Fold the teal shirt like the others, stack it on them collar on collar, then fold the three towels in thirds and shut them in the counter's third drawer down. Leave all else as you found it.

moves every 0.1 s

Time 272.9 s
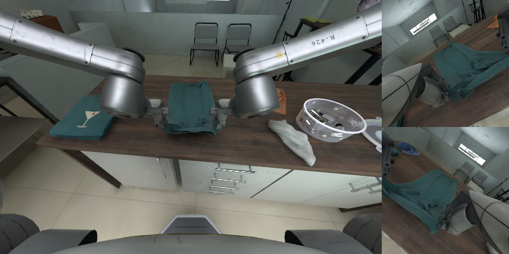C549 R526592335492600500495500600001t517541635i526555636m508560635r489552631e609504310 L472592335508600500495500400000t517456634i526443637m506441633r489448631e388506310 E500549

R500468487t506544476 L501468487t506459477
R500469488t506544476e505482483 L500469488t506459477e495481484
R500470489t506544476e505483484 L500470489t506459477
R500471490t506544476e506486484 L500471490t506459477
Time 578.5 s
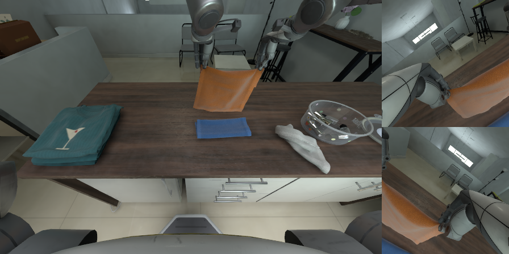C549 R572558387496600508494492599000t516535633i524550634m506551635r489552631e625497288 L514558386503600509501509400000t519449630i523436636m506437635r489445632e439483315 E500549

Rt505539481 Lt503473484
R499499499t505539481 L499499499t503473484
Rt505539481 Lt503473484
R497499499t505539481 Lt503473484
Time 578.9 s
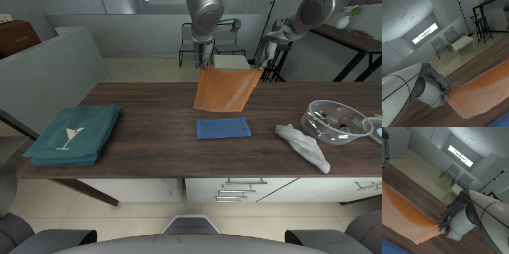C549 R571558387496600508494492599000t516535633i524550634m506551635r489552631e625497288 L514558386503600509501509400000t519449630i523436636m506437635r489445632e439483315 E500549

Rt505539481 Lt503473484
Rt505539481 Lt503473484
Rt505539481 Lt503473484
Rt505539481 Lt503473484
Rt505539481 Lt503473484
Rt505539481 Lt503473484
R499500497t505539481 L499503496t503473484
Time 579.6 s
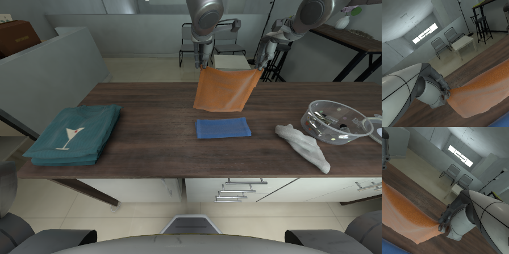C549 R571558387496600508494492599000t516535633i524550634m506551635r489552631e625497288 L514558386503600509501509400000t519449630i523436636m506437635r489445632e439483315 E500549

R500502494500499500500t505539481e500499500 L499508493t503473484
R501503493t505539481 L500510491t503473484
R501503493t505539481 L500510491500499500500t503473484
R501505493t505539481 L500511492t503473484
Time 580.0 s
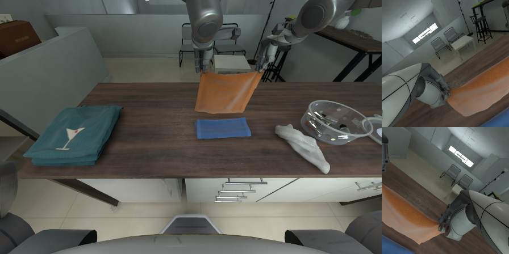C549 R572560385496600508493492599000t516535633i524550634m506551635r489552631e626497286 L514563383503600509501509400000t519449630i523436636m506437635r489445632e440483315 E500549

R501504493500499500500t505539481 L500511492t503473484
R500504493t505539481 L500511492499499500500t503473484
R500503493t505539481 L500510492t503473484
R500502495t505539481 L499506494t503473484
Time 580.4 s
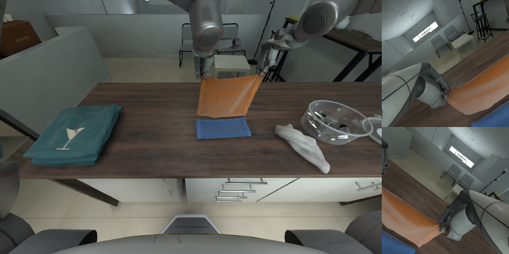C549 R573562383496600508492492599000t516535633i524550634m506551635r489552631e628498285 L515568380503600508502508400000t519449630i524436636m506437635r489445632e441484315 E500549

R499500497t505539481 Lt503473484
Rt505539481 Lt503473484
Rt505539481 Lt503473484
Rt505539481 Lt503473484
Rt505539481 Lt503473484
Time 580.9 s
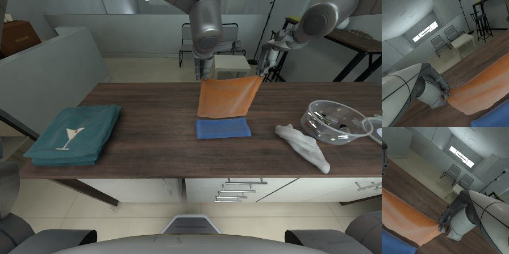C549 R573563383496600508492492599000t516535633i524550634m506551635r489552631e628498285 L515568380503600508502508400000t519449630i524436636m506437635r489445632e441484315 E500549

Rt505539481 Lt503473484
Rt505539481 Lt503473484
Rt505539481 Lt503473484
Rt505539481 Lt503473484
R499499497t505539481 L499500497t503473484
R499500494t505539481 L499501495t503473484
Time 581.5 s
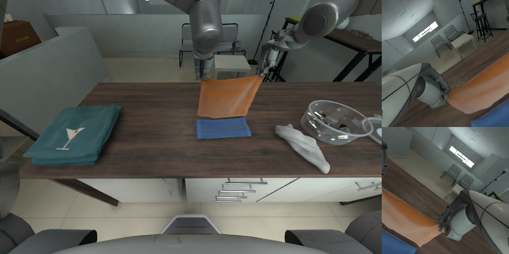C549 R573563382496600508492492599000t516535633i524550634m506551635r489552631e628498284 L515569380503600508502508400000t519449630i524436636m506437635r489445632e441484315 E500549

R499502492t505539481 L499503492t503473484
R499502491t505539481 L499503491t503473484e505498498
R499502491t505539481 L499503491t503473484e505498498
R499502491t505539481 L499503491t503473484e504500499
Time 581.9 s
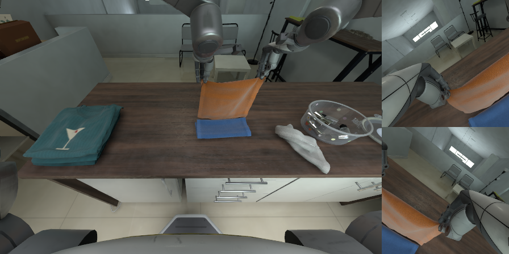C549 R573564380496600508492492599000t516535633i524550634m506551635r489552631e629498282 L515570377503600508502508400000t519449630i524436636m506437635r489445632e442482314 E500549

R499503491t505539481 L499504491t503473484e503501501
R499506489500499499500t505539481 L499506489t503473484e503501501
R499507487t505539481 L499508487t503473484
R499508486t505539481 L499509487t503473484
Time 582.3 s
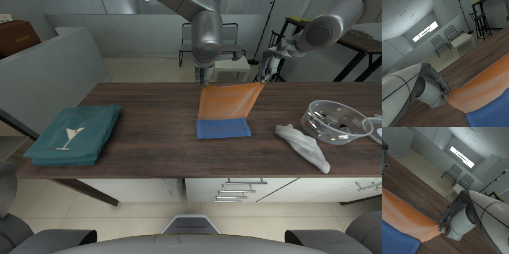C549 R573567375497600508491492599000t516535633i524550634m506551635r489552631e631498280 L515573372503600508502508400000t519449630i524436636m506437635r489445632e443481313 E500549

R499508487t505539481 L499508487t503473484
R499508487t505539481 L499508487t503473484
R499509487t505539481 L499509487t503473484
R499512485t505539481 L498513485t503473484
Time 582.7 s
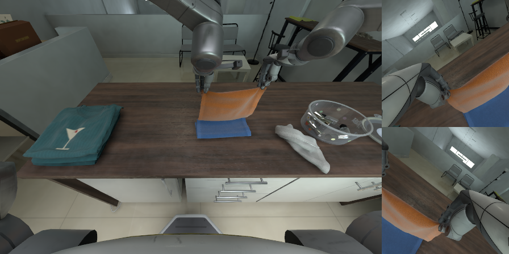C549 R573571370497600508491492599000t516535633i524550634m506551635r489552631e633500278 L515577368503600508502508400000t519449630i524436636m506437635r489445632e445481313 E500549

R498515483t505539481 L499515484t503473484
R499516483t505539481e502502497 L499516483t503473484
R499516483t505539481e502501497 L499516483t503473484
R499515483t505539481 L499516483t503473484
